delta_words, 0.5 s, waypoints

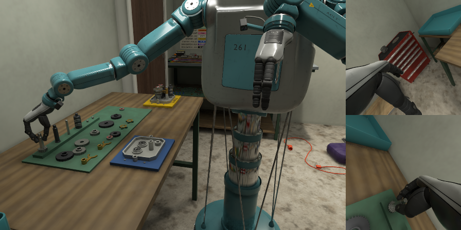R -499 395 794, -1 100 0, -98 -1 -19, 9, tips 15 33 124, 24 57 126, 6 57 125. L 195 156 511, 0 100 0, 40 0 91, 96, tips 15 12 123, 21 -106 124, 4 -106 125. Base. Camera 471, -1 37 93, 100 2 0

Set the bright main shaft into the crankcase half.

R right 16 up 25 tipaway 0 close 9t501508498i499496499m500498499 B500500500
